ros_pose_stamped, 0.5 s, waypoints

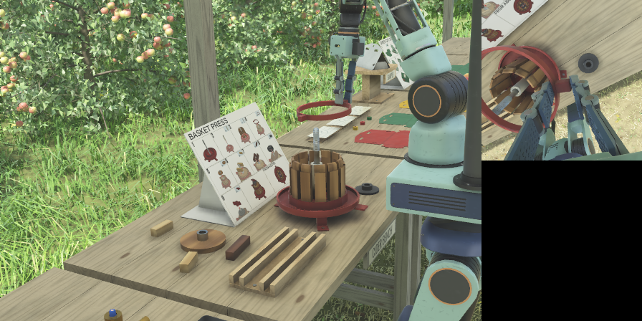R 391 -334 1110, 4 14 -99, -32 -94 -14, 29. Base. Camera -276 1368 1509, 50 -81 -31, -86 -51 -6
pose: {position: {x: 0.3907, y: -0.3339, z: 1.1095}, orientation: {x: -0.984, y: 0.162, z: -0.007, w: 0.070}}
gripper: {position: 0.0287}
base: {forward: 0.0000, left: 0.0000, turn_left: 0.000}

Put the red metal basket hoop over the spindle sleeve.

pose: {position: {x: 0.3999, y: -0.2413, z: 1.0345}, orientation: {x: -0.995, y: 0.003, z: -0.003, w: 0.097}}
gripper: {position: 0.0000}
base: {forward: 0.0000, left: -0.0004, turn_left: 0.000}
